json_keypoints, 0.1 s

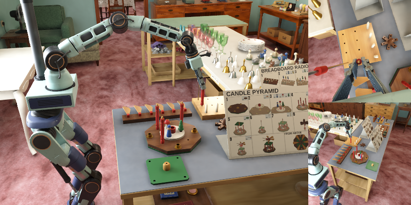R 785 -23 163, 34 0 -94, 0 -100 0, 16. Base. Camera 290 -1414 794, 14 88 -45, 99 -17 -2
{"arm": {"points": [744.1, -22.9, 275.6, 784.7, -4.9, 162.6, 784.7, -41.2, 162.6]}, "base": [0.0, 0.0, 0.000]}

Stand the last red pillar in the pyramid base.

{"arm": {"points": [741.5, -27.8, 291.2, 782.1, -13.8, 178.2, 782.1, -42.1, 178.3]}, "base": [0.0, 0.1, 0.000]}
